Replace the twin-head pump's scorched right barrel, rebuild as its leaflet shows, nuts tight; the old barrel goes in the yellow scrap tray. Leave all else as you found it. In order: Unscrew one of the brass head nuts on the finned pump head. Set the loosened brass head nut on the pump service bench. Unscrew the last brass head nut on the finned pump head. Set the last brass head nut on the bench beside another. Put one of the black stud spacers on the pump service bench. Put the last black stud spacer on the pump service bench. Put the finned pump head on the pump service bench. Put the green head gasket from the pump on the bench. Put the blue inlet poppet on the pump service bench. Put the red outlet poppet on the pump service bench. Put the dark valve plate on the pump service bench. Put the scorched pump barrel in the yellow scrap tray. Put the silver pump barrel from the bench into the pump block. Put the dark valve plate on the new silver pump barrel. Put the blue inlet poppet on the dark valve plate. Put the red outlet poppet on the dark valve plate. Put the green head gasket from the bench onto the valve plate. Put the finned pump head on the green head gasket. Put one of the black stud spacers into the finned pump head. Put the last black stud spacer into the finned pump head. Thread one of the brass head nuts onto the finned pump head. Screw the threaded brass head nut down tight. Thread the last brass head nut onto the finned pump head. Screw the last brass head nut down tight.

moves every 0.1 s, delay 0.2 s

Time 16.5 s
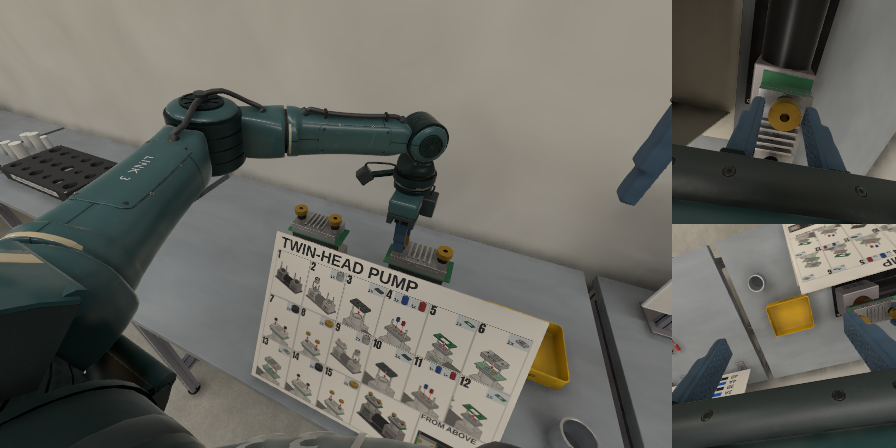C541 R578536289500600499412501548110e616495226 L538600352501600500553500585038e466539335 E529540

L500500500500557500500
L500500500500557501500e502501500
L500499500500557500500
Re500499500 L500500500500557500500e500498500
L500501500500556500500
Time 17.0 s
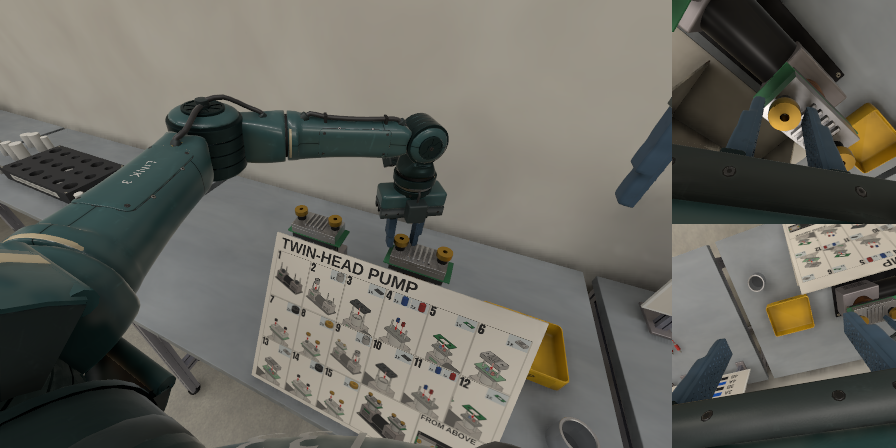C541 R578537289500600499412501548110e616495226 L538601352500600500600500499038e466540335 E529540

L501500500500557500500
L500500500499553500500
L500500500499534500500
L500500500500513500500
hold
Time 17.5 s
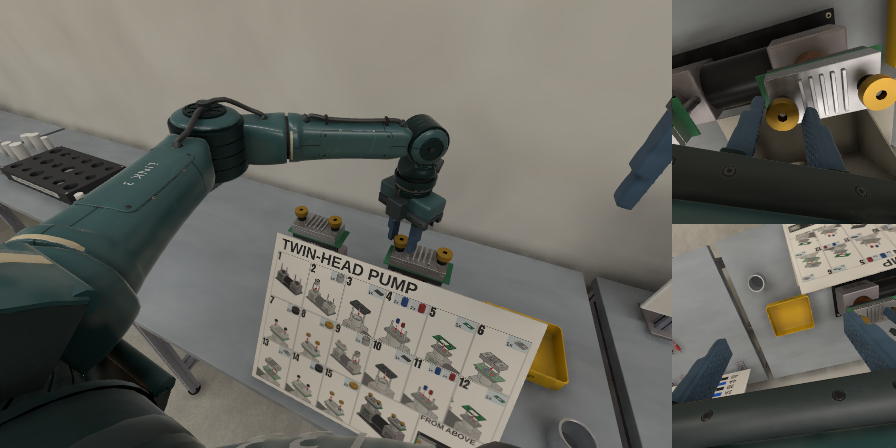C541 R578537289500600499412501548110e616495226 L538601352500600500553500415038e466541335 E529540

hold
Re499500500 L499500500500477500463e500496500
L499500500500454500500
L500500500500444500500
Re499500500 L501499500500443500500e500498500
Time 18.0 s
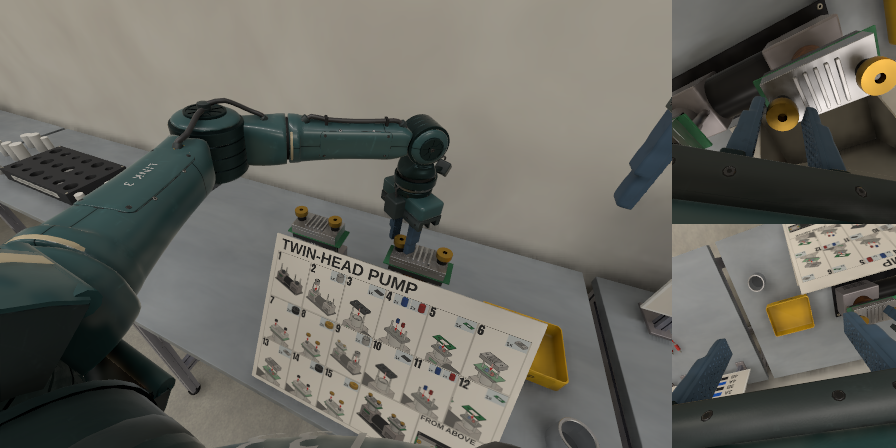C541 R578537289500600499412501548110e616495226 L538601352500600500552500415038e466541335 E529540

L501499500500443500500
L500499500501443500500
L500499500501444500500e500498500
L500499500500443500500
L500499500500443500500e502496500
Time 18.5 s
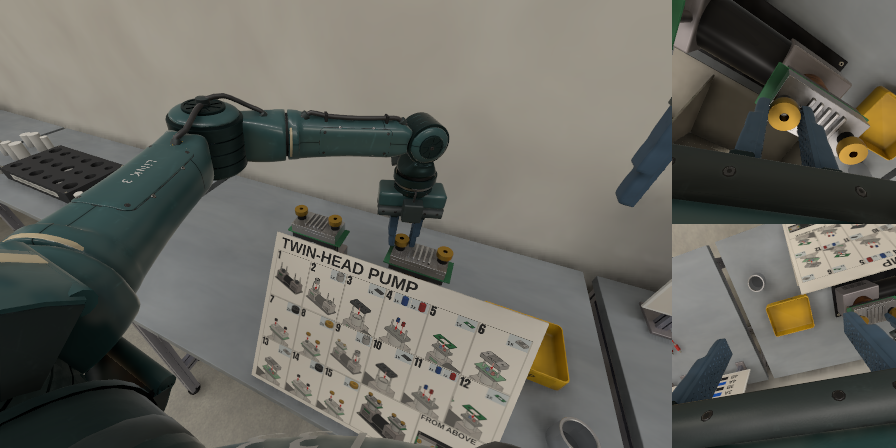C541 R578537289500600499412501548110e616495225 L538601352500600500600500500029e466540335 E529540

L500499500500443500500
L500499500500444500500
L499499500500444500500e500496500
L499499500501443500500
L499499500501443501500
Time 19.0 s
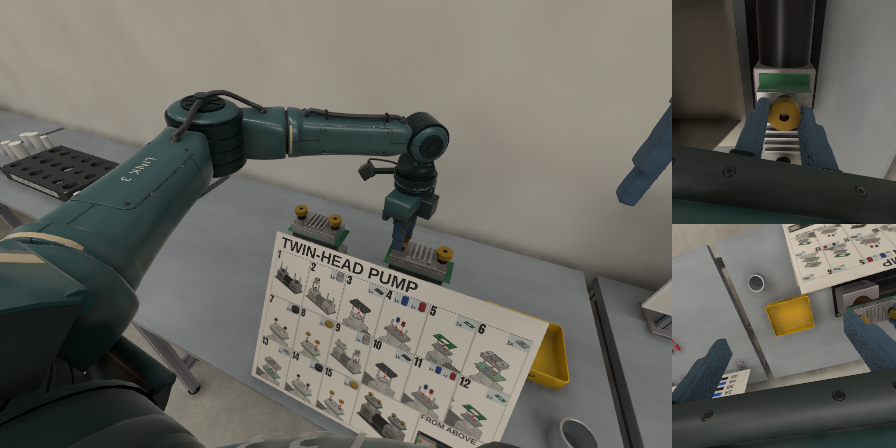C541 R578536289500600499412501548110e616494225 L538600352500600500552500585029e466539335 E529540

L499499499500443500500
L499499499500444500500e500498500
L499499499500443500500
L499499499500443500500
L499499499500443500500e501496500
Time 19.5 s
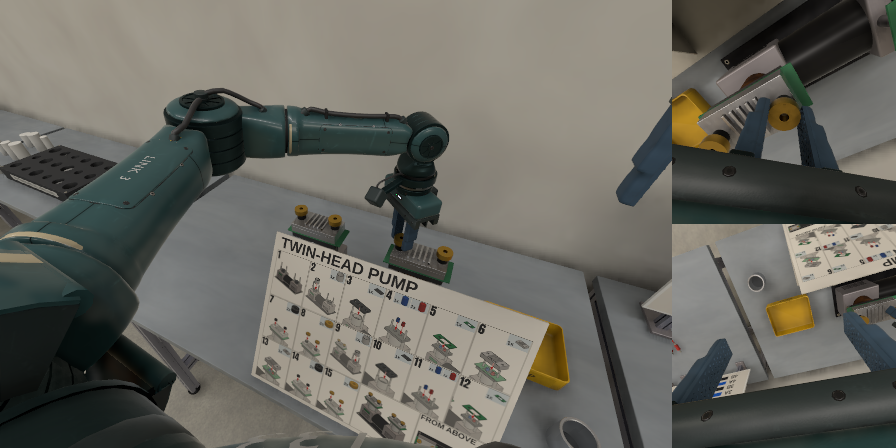C541 R578536289500600499412501548110e616494225 L538600353500600500454500589029e466538335 E529540

L500499499500444500500
L500499499500443500500
L500499499500443500500e502498500
L500499499500443500500
L500499499500444500500e502496500
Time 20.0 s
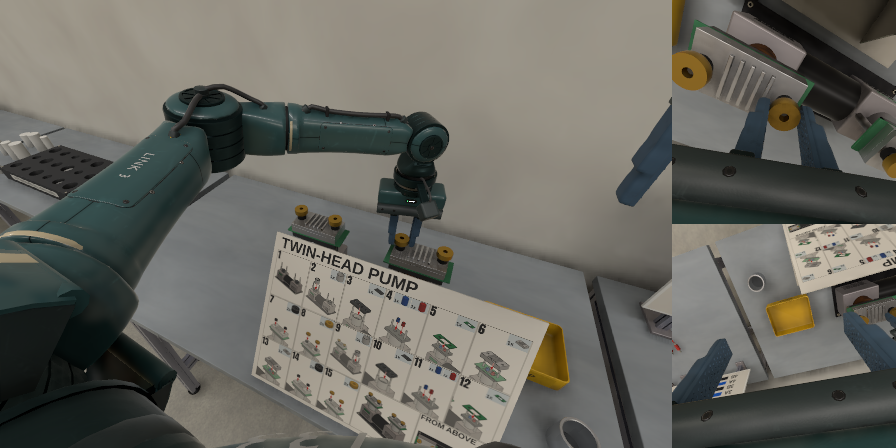C541 R578536289500600499412501548110e616494225 L538600353500600500400500508028e466537335 E529540

L500499499500444500500
L500499499500443500500
L500499499500443500500e502496500
L500499499500447500500
L500499499500466500500
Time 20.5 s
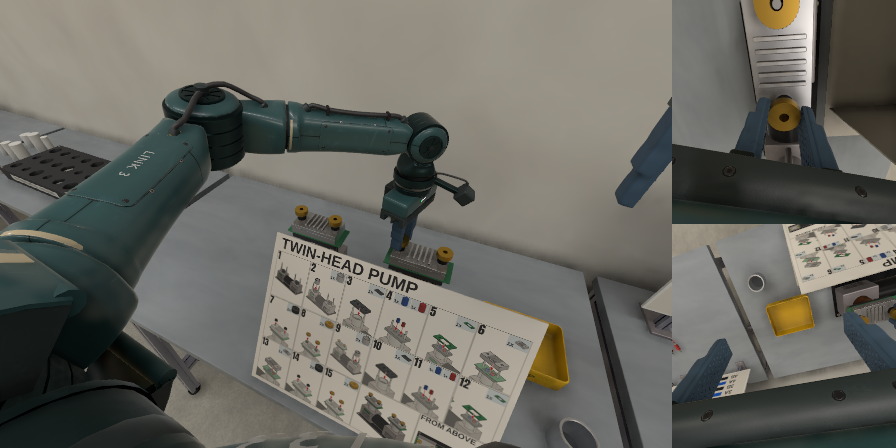C541 R578537289500600499412501548110e616495225 L538600353500600500442500419028e466536335 E529540

L500499499500487500500
hold
hold
L500499499500523500510
L500499499500546500509e501500500
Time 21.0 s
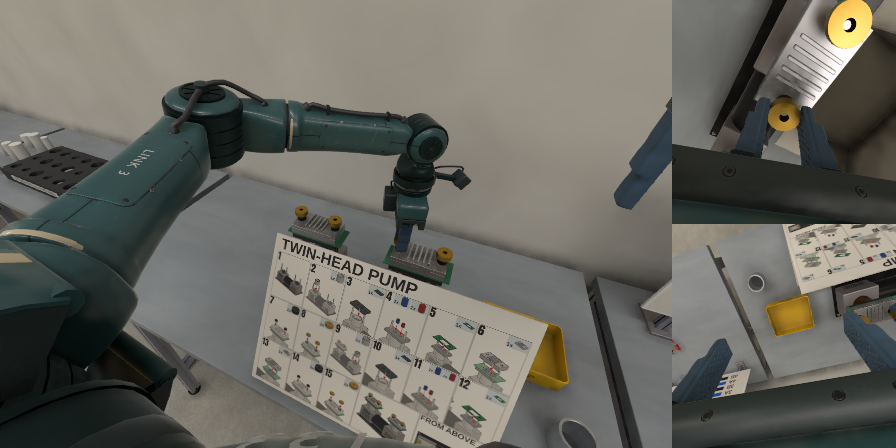C541 R578537289500600499412501548110e616495225 L538601352500600500488500401028e466535335 E529540

L500500500500557500500
L500500501500556500500
L500501501500556500500
L500500500500556500500e500501500
L500500500500556501500
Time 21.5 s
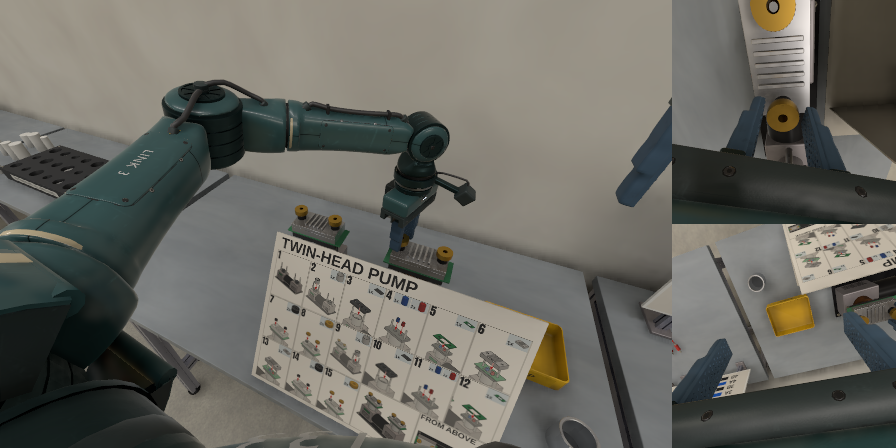C541 R578537289500600499412501548110e616495225 L538600352500600500425500433037e466536335 E529540

L500500500500557501500
L500500500499557500500e500500500
L500500500499556500500
L500500500500556500500
L500500500500557500500
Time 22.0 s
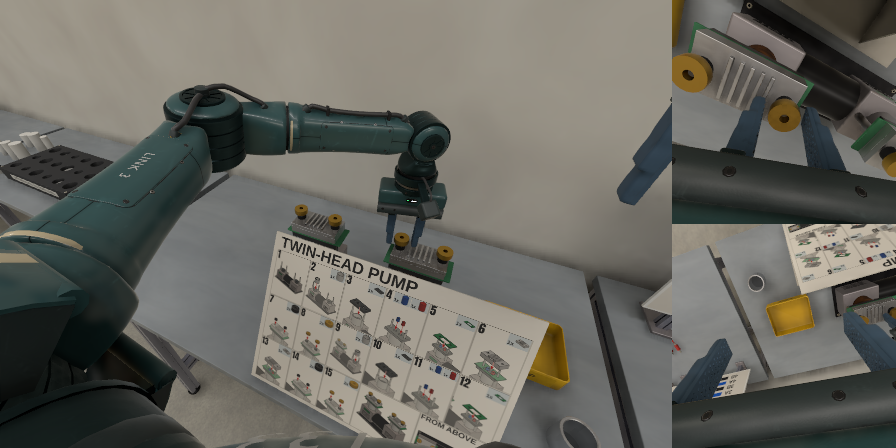C541 R578536289500600499412501548110e616494225 L538600352500600500404500528037e466537335 E529540

L500500500500557500500e499500500
L500500500500557500500
L500500500500557500500
L500500500499557500500
L500500500500556500500e500499500
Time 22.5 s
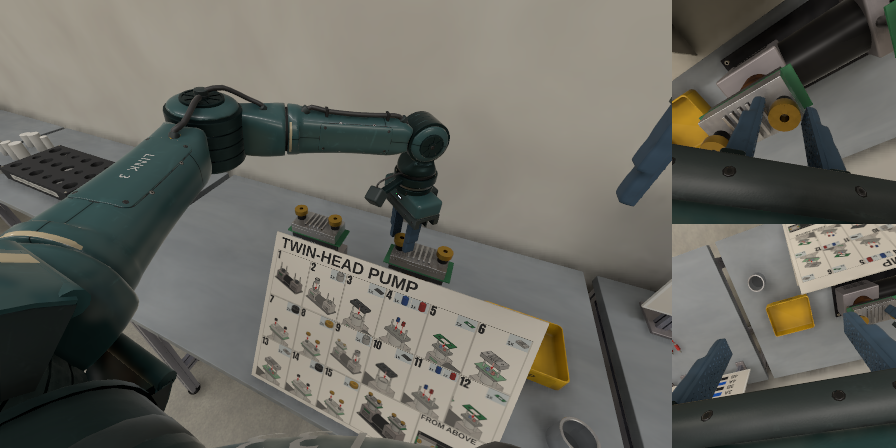C541 R578536289500600499412501548110e616494225 L538600352500600500474500597037e466537335 E529540

L500500500500557500500
L500500500500557500500
L500500500500557500500
L500500500500556500500e500501500
L500500500500557500500
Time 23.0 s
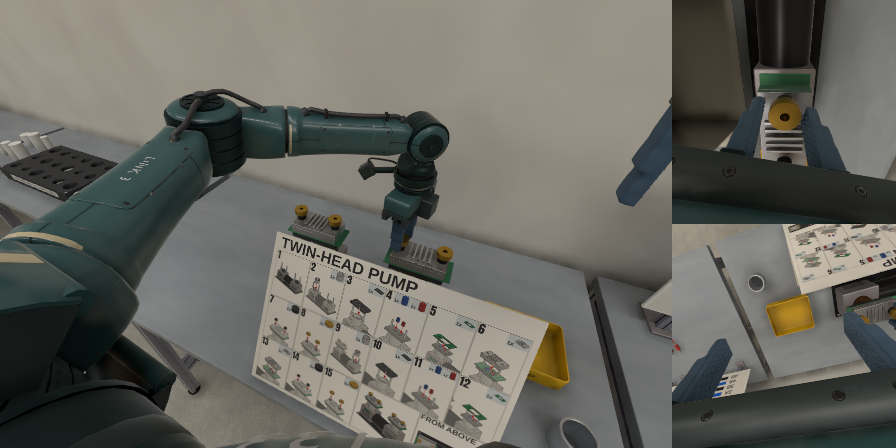C541 R578536289500600499412501548110e616494225 L538600352500600500569500572037e466539335 E529540

L500500500500557500500
L500500500500557500500e500500500
L500500500500556500500
L500500500500556500500
L500501500500557500500e501500500
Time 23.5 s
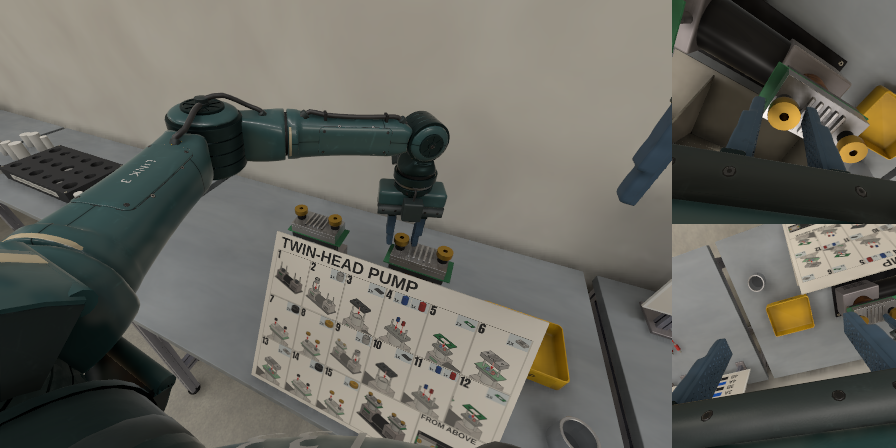C541 R578536289500600499412501548110e616494225 L538600352500600500598500479037e466540335 E529540

L500500500499553500500
L500499500500534500500
L500500500500513500500
hold
hold
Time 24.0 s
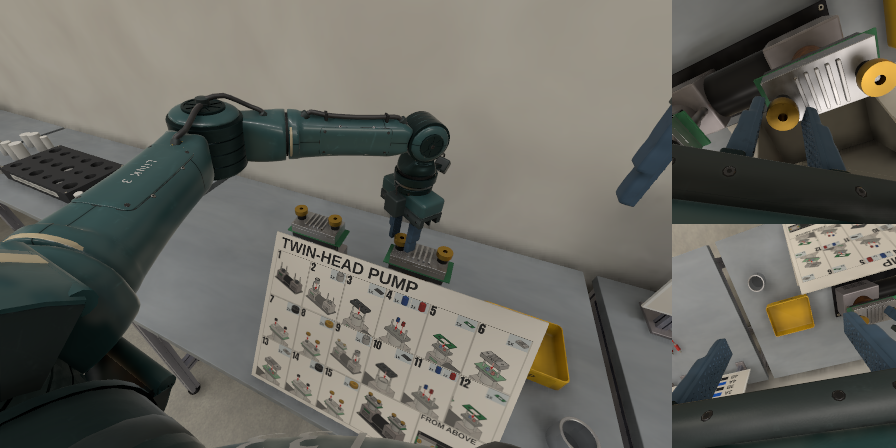C541 R578536289500600499412501548110e616494225 L538600352500600500545500411037e466540335 E529540

L500500500500477500463
L500500500500455500500
L500500500500444500500e501498500
L500500499500443500500
L500500499500443500500
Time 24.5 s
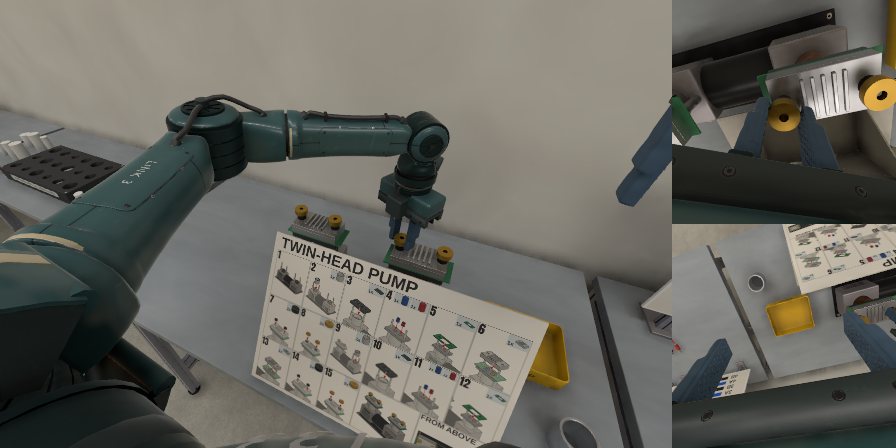C541 R578536289500600499412501548110e616494225 L538600353500600500568500427029e466540335 E529540

L500500499500443500500e501497500
L500500499500444500500
L500500499500444500500
L500500499500443500500
L500499499500443500500e501496500
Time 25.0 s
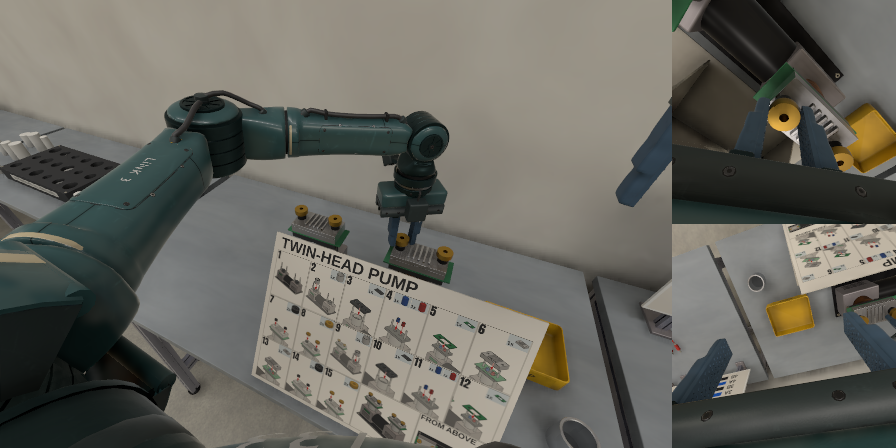C541 R578536289500600499412501548110e616494225 L538600353500600500598500520029e466539335 E529540

L500499499500443501500
L500499499500444501500
L500499499501443500500
L500499499501444500500e501497500
L500499499500444500500
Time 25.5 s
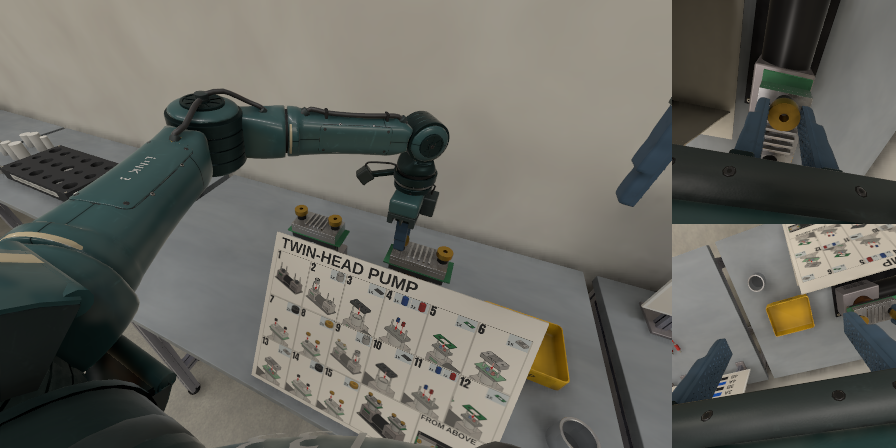C541 R578536289500600499412501548110e616494225 L538600353500600500534500594029e466539335 E529540

L500499499500443500500e502496500
L500499499500443500500
L500499499500443500500
L500499499500444501500e500497499
L500499499500443501500
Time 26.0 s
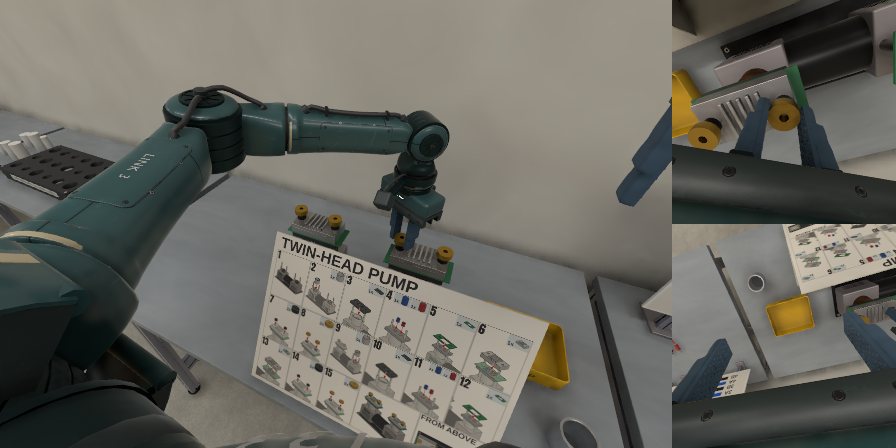C541 R578536289500600499412501548110e616494225 L538600352500600500437500578029e466537335 E529540

L500499499501443501500
L500499499501444501500e502497500
L500499499500443500500
L500499499500443500500e502496500
L500499499500443500500
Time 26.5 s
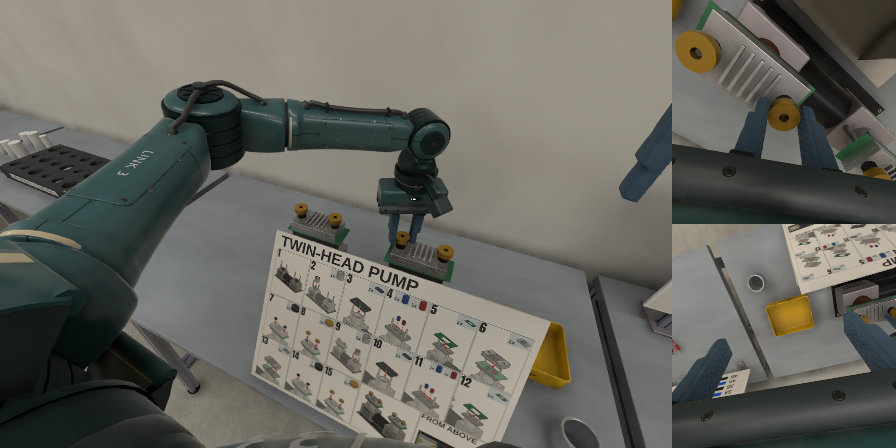C541 R578536289500600499412501548110e616494225 L538599352500600500401500487029e466536335 E529540

L500499499500443500500e500494499
L500499499500444500500
L500499499500448500500
L500499500500466500500
L500499500500486500500
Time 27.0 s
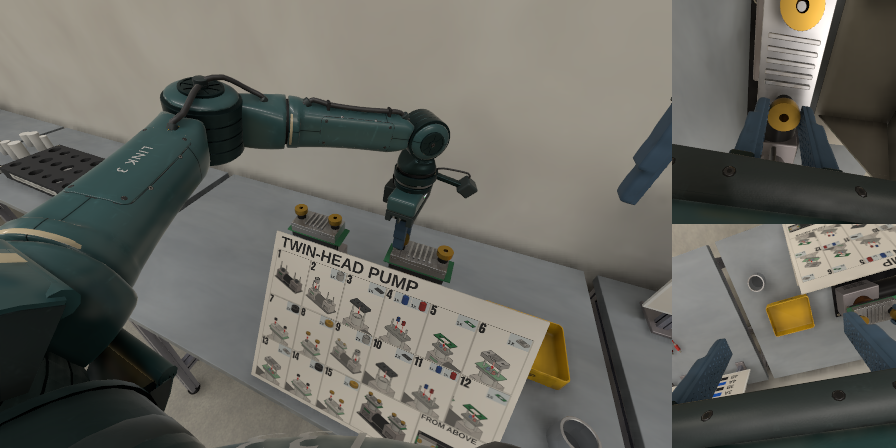C541 R578536289500600499412501548110e616494225 L538599352500600500459500409029e466534335 E529540

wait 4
L500499499
hold
hold
L500498499500523500510
L500498499500545500508e499499500
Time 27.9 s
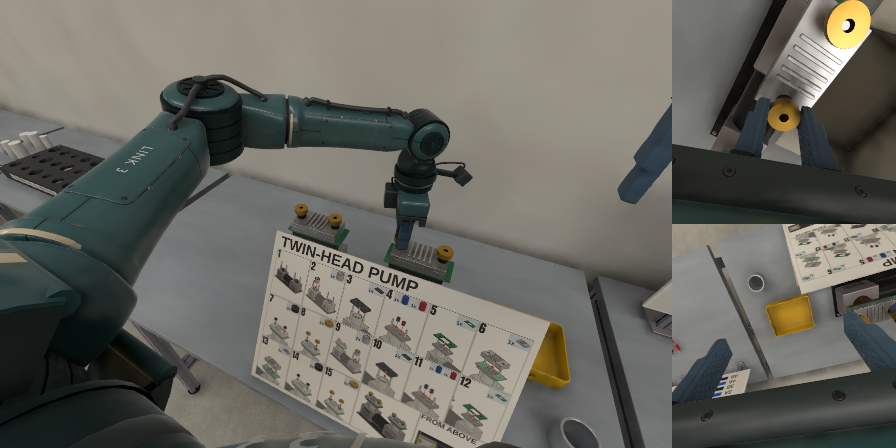C541 R578536289500600499412501548110e616494225 L538599352500600500488500401029e466534335 E529540

L499499500500556500500
L499501500500557501500
L500502500500556501500
L500501500499557500500e500501500
L500500500499556500500
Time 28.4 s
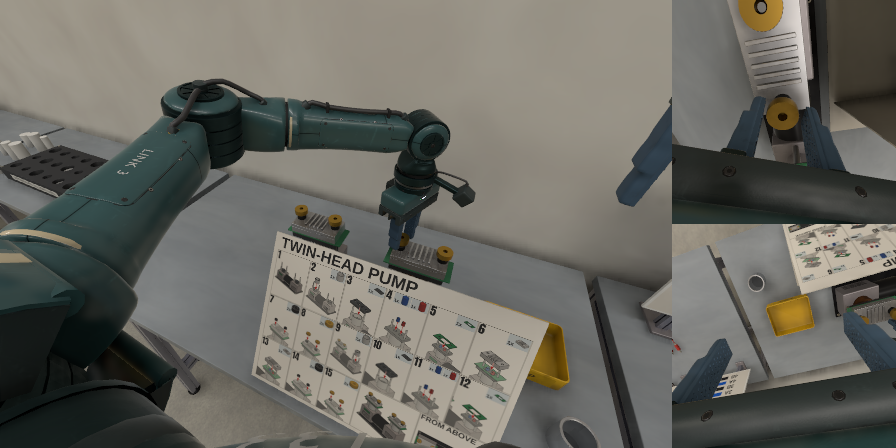C541 R578536289500600499412501548110e616494225 L538599352500600500419500441037e466535335 E529540

L500499500500556500500
L500500500500557500500
L500500500500557500500e499500500
L500500500500557500500
L500500500500557500500
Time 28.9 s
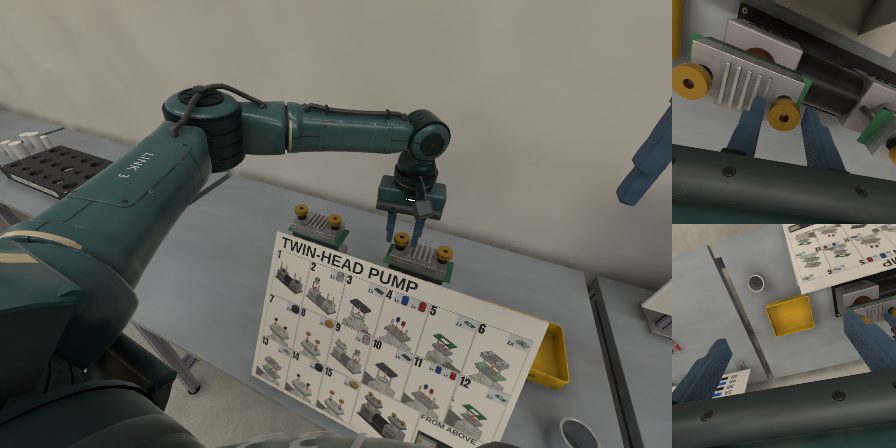C541 R578536289500600499412501548110e616494225 L538599352500600500408500538037e466537335 E529540

L500500500499556500500
L500500500499557501500e502501500
L500500500500556500500
L500500500500557500500
L500501500500556500500e501500500
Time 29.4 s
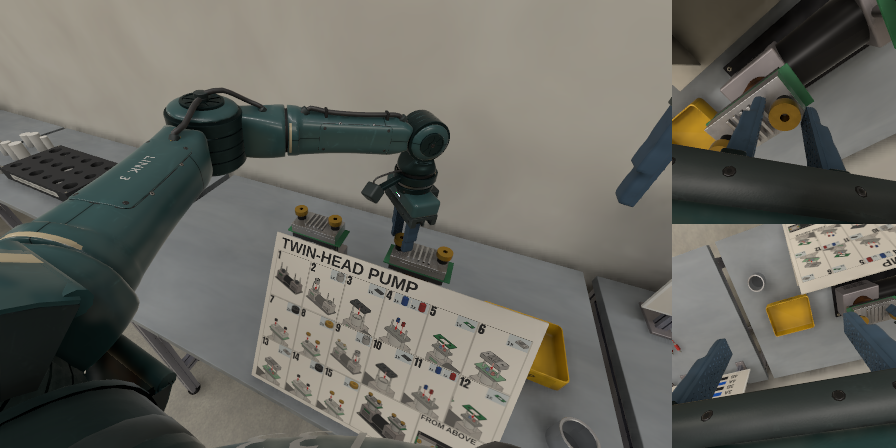C541 R578537289501600499412501548110e616495225 L538600352500600500484500599037e466539335 E529540

L500500500500556500500
L500500500500557500500
L500499500500557500500
L500500500500556500500e500501500
L500500500500556500500
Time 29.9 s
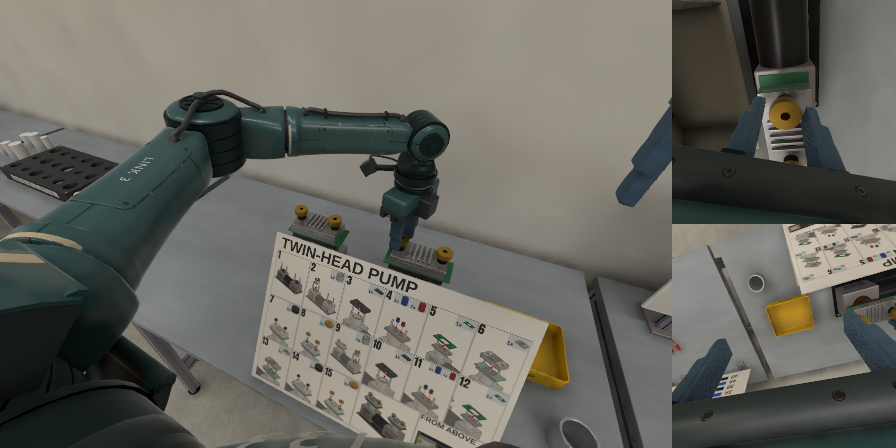C541 R578537289500600499412501548110e616495225 L538600352500600500576500565037e466539335 E529540

L500500500500556500500e500499500
L500500500499557500500
L500500500499557500500
L500501500500557500500e500502500
L500500500500557500500
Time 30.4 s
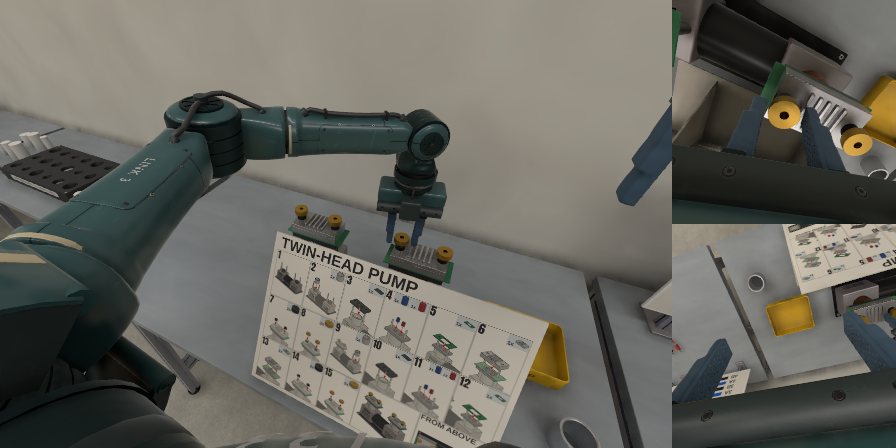C541 R578536289500600499412501548110e616494225 L538599352500600500595500469037e466539335 E529540

L500499500500553500500
L500500500500534500500e500500500
L500501500500513500500
hold
L500500500
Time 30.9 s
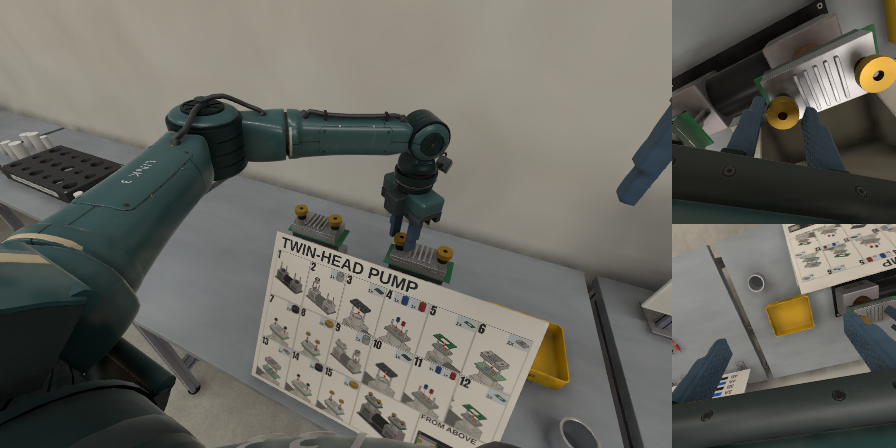C541 R578536289500600499412501548110e616495225 L538600352500600500543500410037e466540335 E529540

L500500500500496500463
L500499500500477500500
L500500500500457500500e501498500
L500500499500445500500
L500500499500443500500
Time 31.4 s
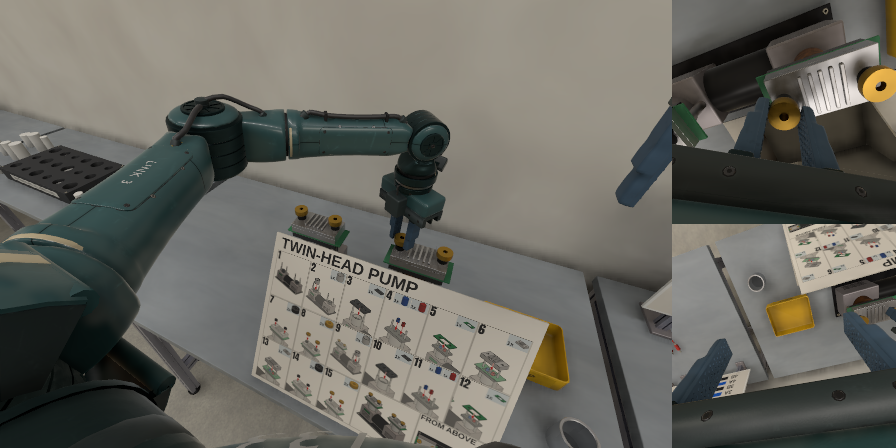C541 R578537289500600499412501548110e616495225 L538600352500600500561500421029e466540335 E529540

L500500499500444500500e501498500
L500500499500444500500
L500500499501443500500
L500500499501443500500e500498500
L500500499500443500500
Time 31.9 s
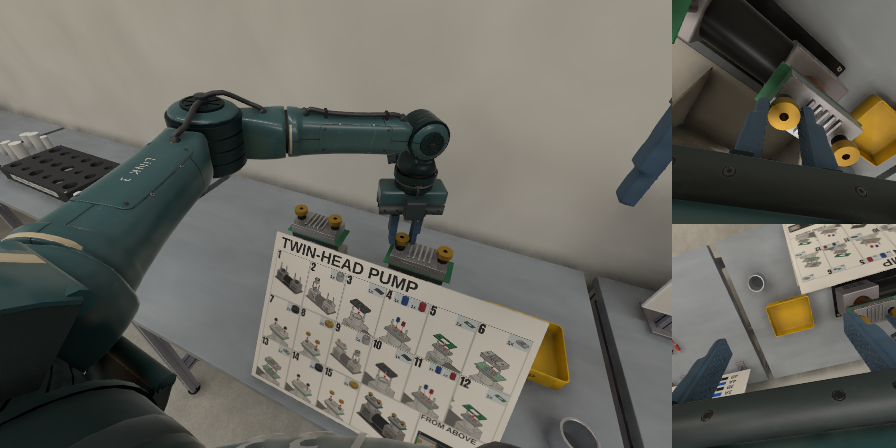C541 R578536289500600499412501548110e616494225 L538599352500600500600500510029e466539335 E529540

L500500499500443500500
L500500499500443500500e501498500
L500500499500444500500
L500500499500444500500
L500500499501443500500e501497500
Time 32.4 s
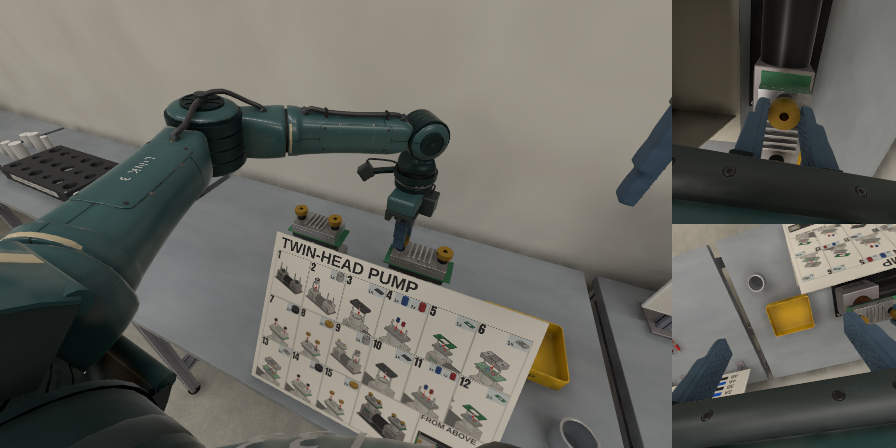C541 R578536289500600499412501548110e616494225 L538599352500600500543500590029e466539335 E529540

L499500499501443500500
L499500499500443500500
L499500499500443500500e501496500
L499500499500444501500
L500500499500444501500
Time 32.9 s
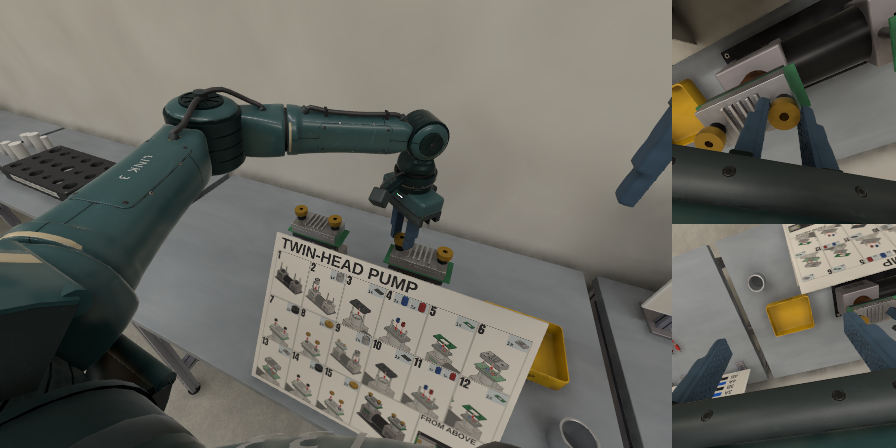C541 R578537289500600499412501548110e616494225 L538599353501600500445500584029e466538335 E529540

L500500499500443500500
L500500499500443500500e501498500
L500500499500443501500
L500500499500443501500
L500500499500443501500e500496499
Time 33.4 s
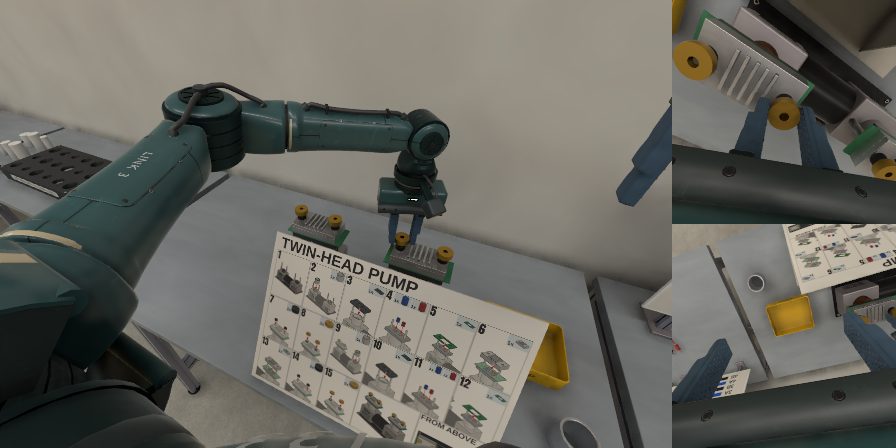C541 R578536289500600499412501548110e616494225 L538599353500600500400500498029e466537335 E529540

L500500499500443501500
L500500499500443501500
L500501499500443500500e501497500
L500501499500447500500
L500501499500466501500
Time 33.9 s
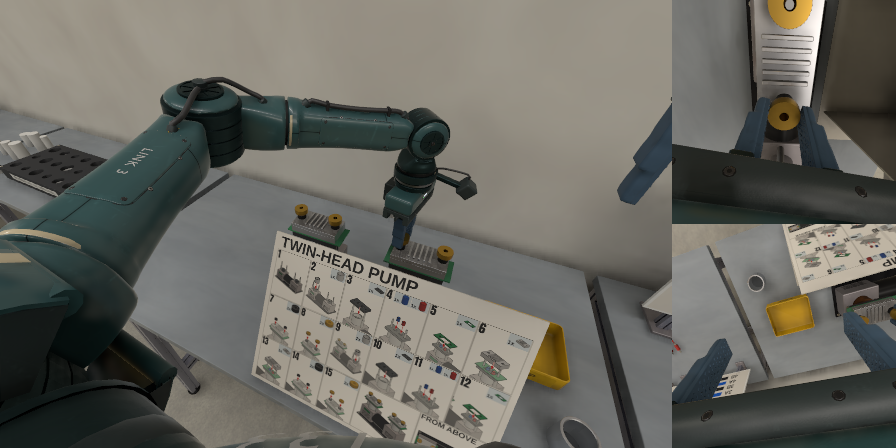C541 R578536289500600499412501548110e616494225 L538599353500600500450500413029e466535335 E529540

L500501499500487500500
L500501499500498500500
hold
L500501499500504500510
L500501499500522500508
